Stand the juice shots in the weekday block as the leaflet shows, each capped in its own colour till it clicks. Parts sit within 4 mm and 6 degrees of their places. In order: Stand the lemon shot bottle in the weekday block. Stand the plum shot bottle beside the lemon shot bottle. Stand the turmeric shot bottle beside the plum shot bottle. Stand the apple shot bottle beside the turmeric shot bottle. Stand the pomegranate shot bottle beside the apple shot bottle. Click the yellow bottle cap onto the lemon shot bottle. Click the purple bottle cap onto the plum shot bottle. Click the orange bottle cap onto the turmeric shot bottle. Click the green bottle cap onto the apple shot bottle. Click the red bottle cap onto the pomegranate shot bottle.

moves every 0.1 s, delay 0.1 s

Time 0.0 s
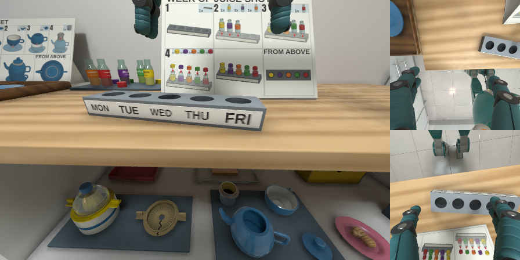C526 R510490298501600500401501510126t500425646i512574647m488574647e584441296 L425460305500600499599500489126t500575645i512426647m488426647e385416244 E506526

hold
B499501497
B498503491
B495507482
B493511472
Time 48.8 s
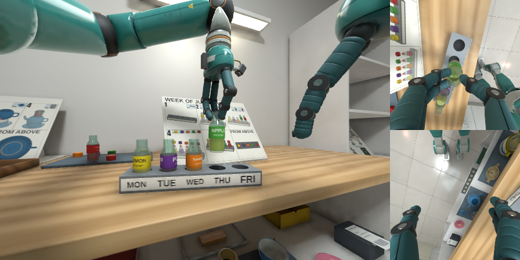C501 R546501279501600499430501572126t500425646i512574647m488574647e601451230 L513493329500600500537500407015t500517645i512486647m488484646e439441336 E546500

L500511500
L500506500
L500503500
hold
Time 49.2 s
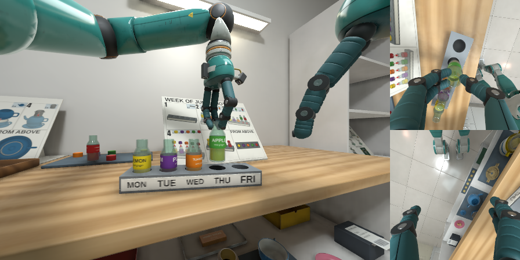C499 R546500278501600500430501571126t500425646i512574647m488574647e602451229 L513497328500600500537500407015t500517645i512486647m488484646e439441335 E546500

hold
hold
hold
hold
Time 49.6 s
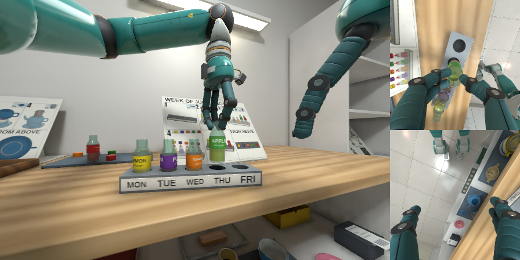C499 R546500278501600499430501571126t500425646i512574647m488574647e602451229 L513497328500600500537500407015t500517645i512486647m488484646e439441335 E546500

L500501501
L500504502500500499500
L500507502e498505502
L500507501e499504502
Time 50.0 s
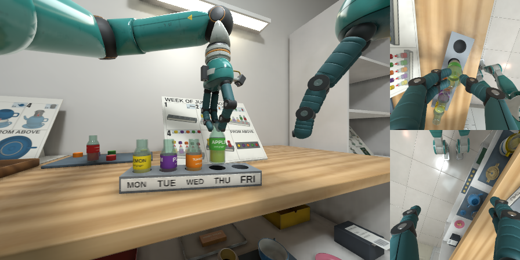C499 R546500278501600500430501571126t500425646i512574647m488574647e602451229 L513499329501600500537500407015t500517645i512486647m488484646e438442335 E546500

L500508501e500504502
L500508501501500500500
L500509500
L500509500
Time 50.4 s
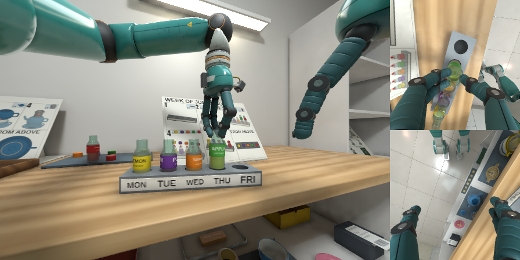C499 R546500278501600499430501571126t500425646i512574647m488574647e602451229 L513502329501600501537501407015t500517645i512486647m488484646e438443336 E546500

L500509500
L500509500
L500507500
L500505500
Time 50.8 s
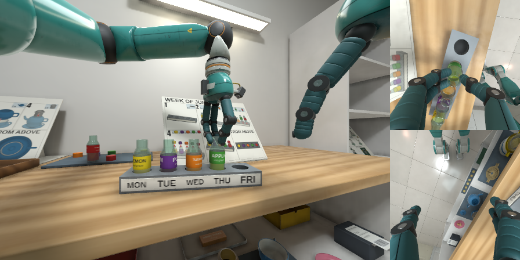C499 R546500278501600499430501571126t500425646i512574647m488574647e602451229 L513506329501600501537501407015t500517645i512486647m488484646e438444336 E546500

hold
L500501500
hold
hold
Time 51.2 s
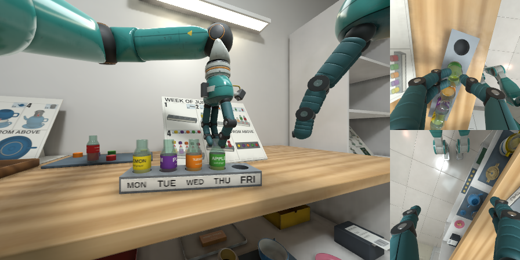C499 R546500278501600500430501571126t500425646i512574647m488574647e602451229 L513507329501600501537501407015t500517645i512486647m488484646e438444336 E546500

hold
L500501500t500492497i500506498m500506498
Lt500499500i500501500m500501500
L500501500t500502500i500499500m500499500
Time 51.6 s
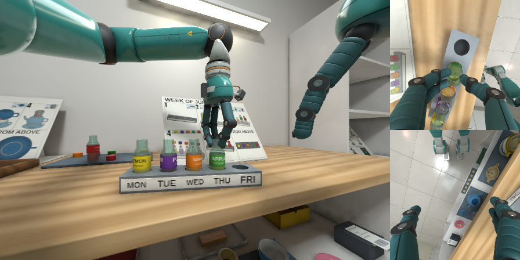C499 R546500278501600500430501571126t500425646i512574647m488574647e602451229 L513508329501600501537501407016t500517645i512485647m488483646e438444336 E546500

Lt500503500i500497500m500498500
Lt500504500i500496500m500496500
Lt500508500i500490500m500492500
Lt500515500i500483500m500484500
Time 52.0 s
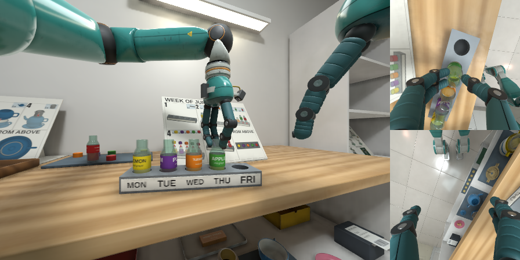C499 R546500278501600499430501571126t500425646i512574647m488574647e602451229 L513508329501600501537501407023t500521645i512481647m488480647e438444336 E546500

Lm500487500
hold
hold
L500493500i500499500
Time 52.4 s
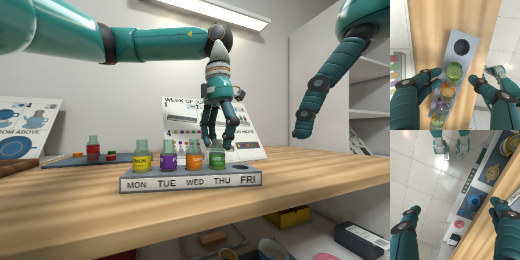C499 R546500278501600499430501571126t500425646i512574647m488574647e602451229 L513508329501600501537501407051t500535645i512466647m488467647e438444336 E546500

L498486500
L490481503
L480479508
L467482514
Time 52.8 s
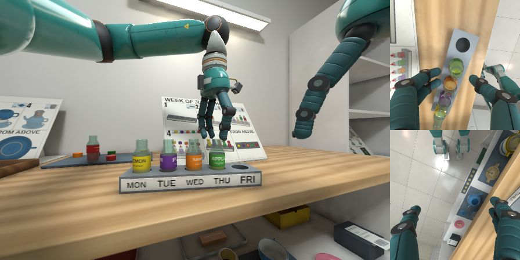C499 R546500278501600500430501571126t500425646i512574647m488574647e601451229 L510501330501600501537501407052t500535645i512466647m488466647e436443336 E546500

L456487518
L450492519
L450495519
L450497520
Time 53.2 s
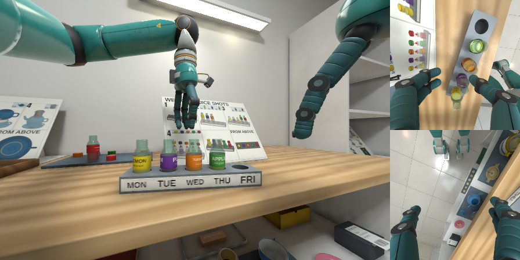C499 R546500278501600500430501571126t500425646i512574647m488574647e602451229 L488496339501600501537501407052t500535645i512466647m488466647e414449331 E546500

L450498520499500501500
L450499520e464515481
L450499520e467515480
L450499520e471515480
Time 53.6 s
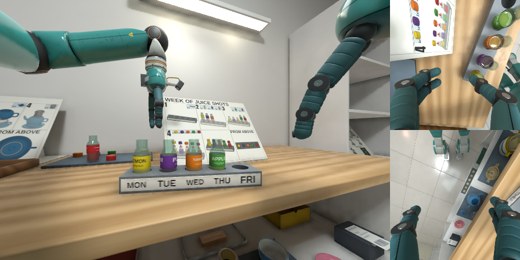C499 R546500278501600500430501571126t500425646i512574647m488574647e602451229 L468495346501600500537500407052t500535645i512466647m488466647e401456325 E546500

L451499520
L450500520
L450500520e479507479
L450500520e483501480
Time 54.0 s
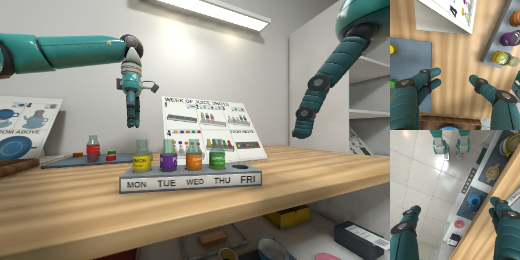C499 R546500278501600500430501571126t500425646i512574647m488574647e602451229 L446495355501600500537500407052t500535645i512466647m488466647e389462316 E546500

L450500520e486500482
L450500520500500500500e489497484
L451500520e491495486
L456501518500500501500
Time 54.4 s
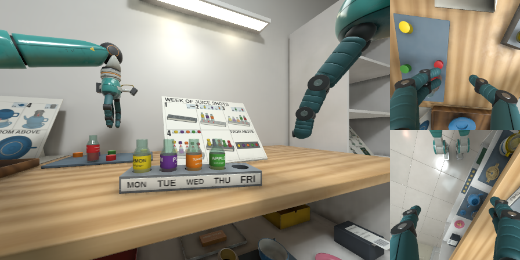C501 R546501279501600500430501572126t500425646i512574647m488574647e601452230 L424495365501600500537499407052t500535645i512466647m488466647e383463310 E546500

L463501515
L471502512
L477502509
L484502506
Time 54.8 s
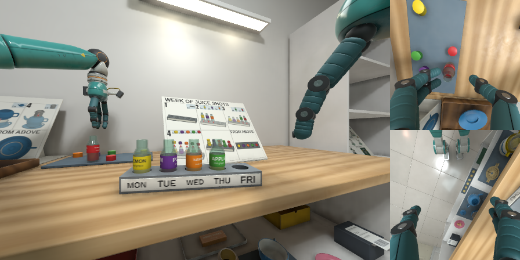C499 R546500278501600500430501571126t500425646i512574647m488574647e602451229 L407495370501600500537499407052t500535645i512466647m488466647e381462305 E546500

L490503504
hold
L499501501
hold
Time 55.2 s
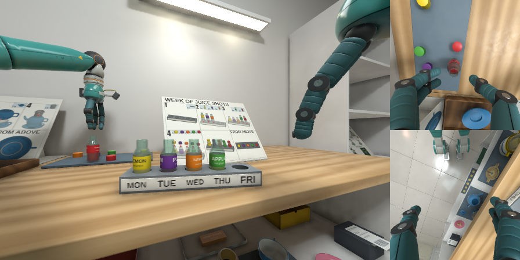C499 R546500278501600500430501571126t500425646i512574647m488574647e602451229 L405496371500600500537500407052t500535645i512466647m488466647e381463305 E546500

hold
hold
L499504500t500495500i500506499m500505500
L499509499
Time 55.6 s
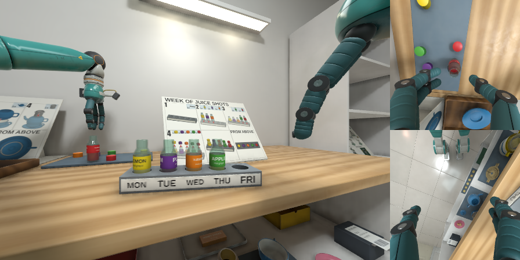C499 R546500278501600500430501571126t500425646i512574647m488574647e602451229 L405496371500600500537500407052t500535645i512466647m488466647e381463305 E546500

L498512499500499500500t500495500i500505500m500505500
L498514499t500495500i500505500m500505500
L498514499t500495500i500504500m500505500
L499513499t500495500i500505500m500505500
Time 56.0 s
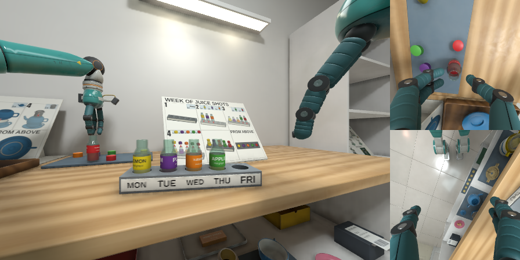C499 R546500278501600500430501571126t500425646i512574647m488574647e602451229 L404502371500600500538500408039t500529645i512473647m488472647e380464304 E546500

L500511500t500495500i500505500m500505500
L500508500t500495500i500505500m500505500
L500505500t500495500i500505500m500505500
L500503500t500495500i500505500m500505500
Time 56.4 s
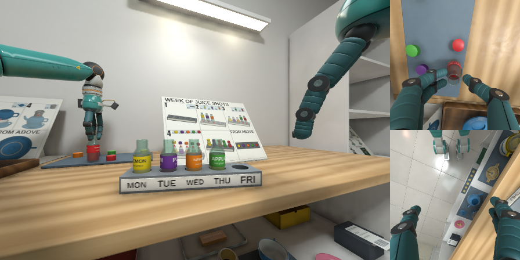C499 R546500278501600500430501571126t500425646i512574647m488574647e602451229 L404506370500600500538500408027t500522645i512478646m488478647e379465303 E546500

Lt500495500i500505500m500505500
Lt500495500i500505500m500505500
Lt500495500i500505500m500505500
Lt500497499i500502499m500503499
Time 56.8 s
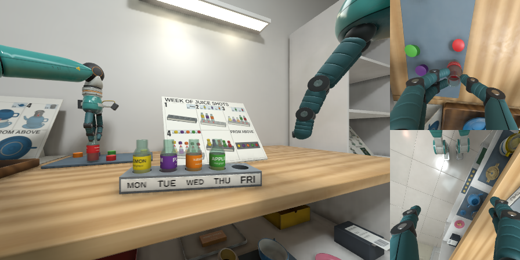C499 R546500278501600500430501571126t500425646i512574647m488574647e602451229 L404507370500600500538500408018t500518646i512483647m488482647e379466303 E546500

Lt500491496i500506497m500507497
Lt500485493i500511495m500511495
Lt500485493i500512496m500512495
Lt500485493i500512496m500513495
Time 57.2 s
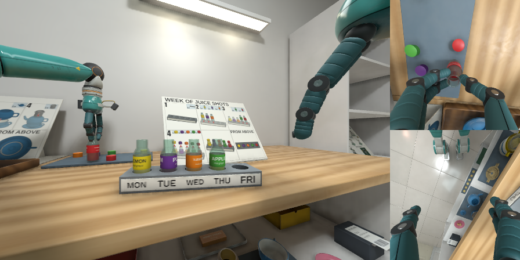C499 R546500278501600499430501571126t500425646i512574647m488574647e602451229 L404507370500600500538500408015t500516645i512484646m488483646e379466302 E546500

L500499500t500485494
L500493500
L502486500
L510481497
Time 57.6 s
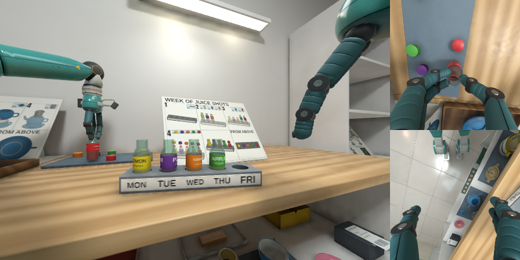C499 R546500278501600499430501571126t500425646i512574647m488574647e602451229 L404505370500600500538500408015t500516645i512484646m488484646e379465303 E546500

L519478493500501500500
L532479489500502500500
L542481486500503500500
L546483485500503500500e509491511
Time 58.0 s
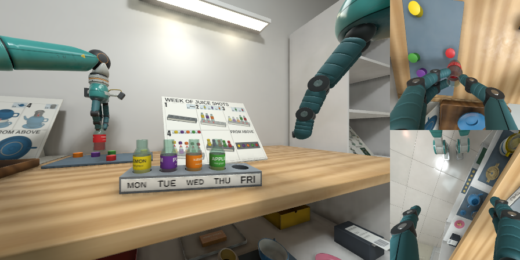C499 R546500278501600499430501571126t500425646i512574647m488574647e602451229 L417495366500600500536500407015t500516645i512484646m488483646e381463306 E546500

L548485484499503500500
L548487484499503500500
L548488484500503500500
L548488484500503500500
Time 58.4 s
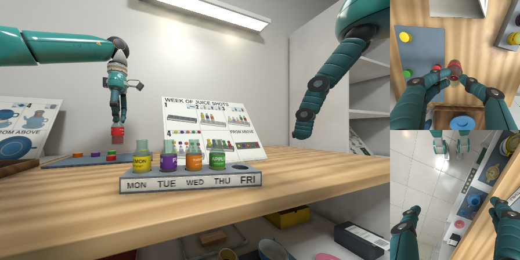C499 R546500278501600499430501571126t500425646i512574647m488574647e602451229 L438489359500600500531500405015t500516645i512484646m488483646e387459313 E546500

L548489484500503500500
L548489484500503499500
L548489484499503499500
L548489484499503500500
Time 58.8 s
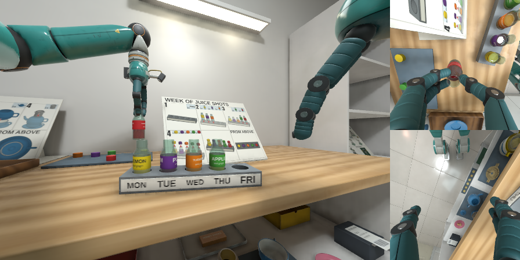C499 R546500278501600499430501571126t500425646i512574647m488574647e602451229 L457485353500600500528501404015t500516645i512484646m488483646e395456320 E546500

L548489484500503500500
L548489484500503499500
L548489484500503499500
L548489484500503500500
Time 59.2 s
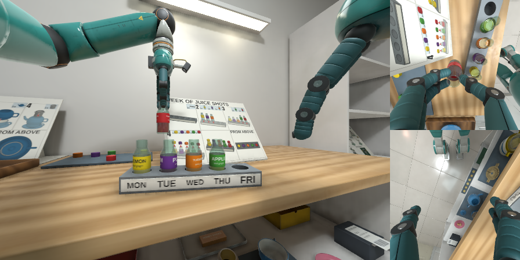C499 R546500278501600499430501571126t500425646i512574647m488574647e602451229 L478481346500600500523500403015t500516645i512484646m488484646e409450328 E546500

L548490484500503500500e542488513
L548492484500503500500e543490511
L548494484500503499500e543488507
L549497483500503499500e542487503
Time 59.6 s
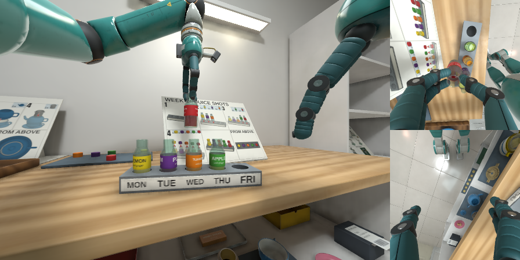C499 R546500278501600499430501571126t500425646i512574647m488574647e602451229 L499477339499600500519500402015t500516645i512484646m488484646e428445334 E546500

L548503483500503500500
L546513485500502500500
L541522487500502499500
L529529491500502499500
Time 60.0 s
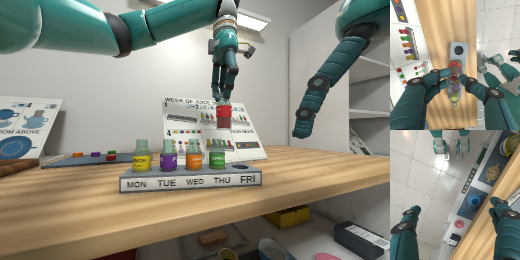C501 R546501279501600499430501572126t500425646i512574647m488574647e601451230 L520481334499600500514500401015t500516645i512484646m488484646e447441337 E546500

L518531495e512509504
L508529498
L503523499
L501516500
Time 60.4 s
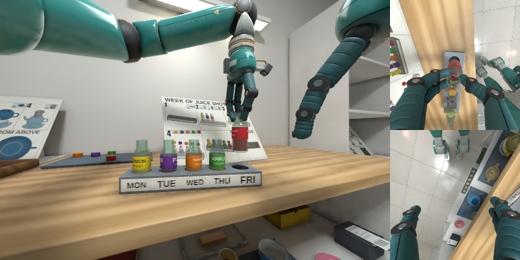C499 R546500278501600500430501571126t500425646i512574647m488574647e602451229 L527493330500600500513500401015t500516645i512484646m488484646e453443336 E546500

L500510500
L499505500
L500503500
L500501500
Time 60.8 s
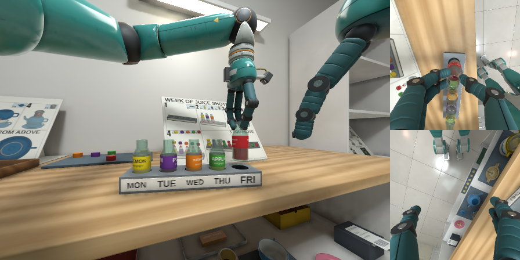C499 R546500278501600500430501571126t500425646i512574647m488574647e602451229 L527497330500600500513500401015t500516645i512484646m488484646e453444337 E546500

hold
hold
hold
hold
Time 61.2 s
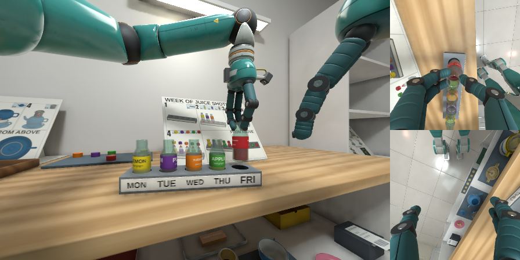C499 R546500278501600499430501571126t500425646i512574647m488574647e602451229 L527498330500600500513500401015t500516645i512484646m488484646e453444337 E546500

L500502500501500500500
L500504500
L500506500501500500500
L499507500501500500500
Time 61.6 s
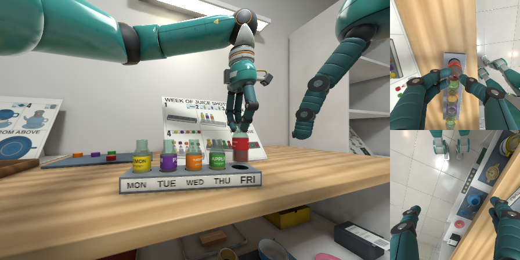C499 R546500278501600500430501571126t500425646i512574647m488574647e602451229 L527499330500600501513501401015t500516645i512484646m488484646e453444337 E546500

L499508500
L500508500
L501508500
L500509500e501498499
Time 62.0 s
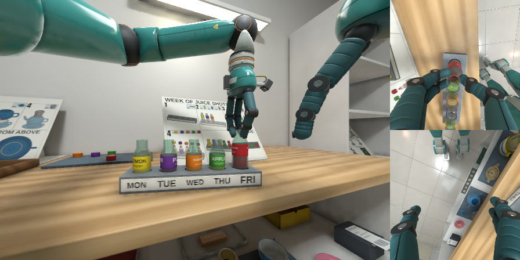C499 R546500278501600500430501571126t500425646i512574647m488574647e602451229 L527503330500600502513502401015t500516645i512484646m488484646e453445337 E546500

L500509500
L500508500
L500507501
L500505501
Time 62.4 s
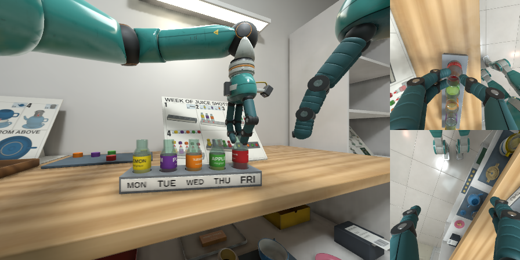C499 R546500278501600499430501571126t500425646i512574647m488574647e602451229 L527507330500600502513502401015t500516645i512484646m488484646e453445337 E546500

L500503500
L500502499
hold
L500500500
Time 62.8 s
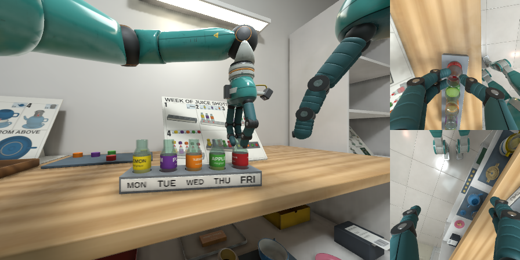C499 R546500278501600500430501571126t500425646i512574647m488574647e602451229 L527508330500600502513502401015t500516645i512484646m488484646e453445337 E546500

hold
hold
L500500500t500493497i500506498m500507498
L500501500t500501500i500501500m500501500
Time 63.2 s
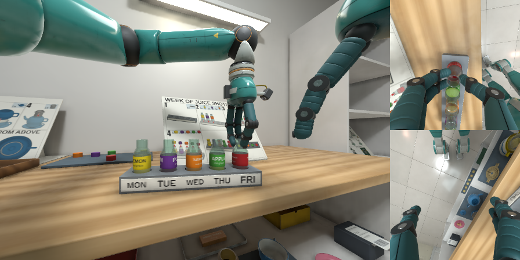C499 R546500278501600500430501571126t500425646i512574647m488574647e602451229 L527508330500600502513502401015t500516645i512484646m488483646e453445337 E546500

Lt500501500i500499500m500498500
Lt500502500i500497500m500497500
Lt500503500i500496500m500496500
Lt500508500i500492500m500492500
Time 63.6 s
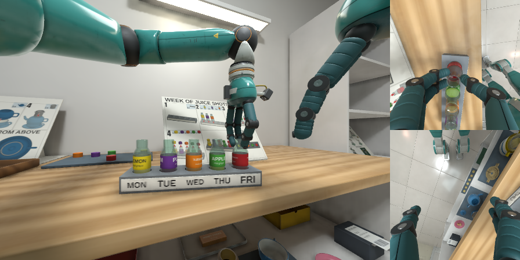C499 R546500278501600500430501571126t500425646i512574647m488574647e602451229 L527508331500600502513502401021t500519645i512481646m488480647e453445337 E546500

Lt500516500i500484500m500485500
Lt500519500i500482500m500483500
Lm500487500
hold
